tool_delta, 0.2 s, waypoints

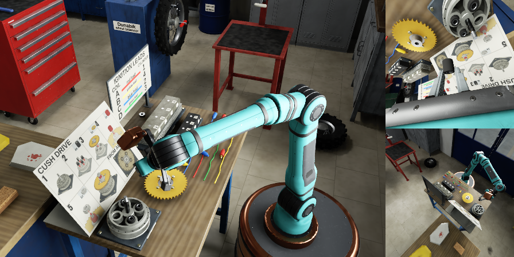R -161 827 847, -45 74 50, -75 0 -67, 25. Base. Camera 1055, 0 62 79, 100 0 0

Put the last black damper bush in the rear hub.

R497564505513499513475 B500500500
